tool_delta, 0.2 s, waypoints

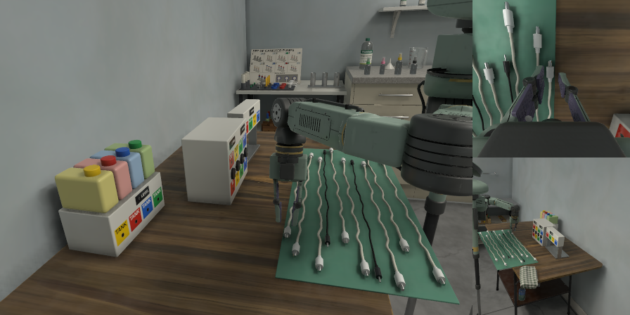R 107 422 664, -4 98 -20, -97 1 24, 26. Base. Camera 1229, -1 37 93, 100 4 0

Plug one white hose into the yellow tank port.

R485500520500500501500
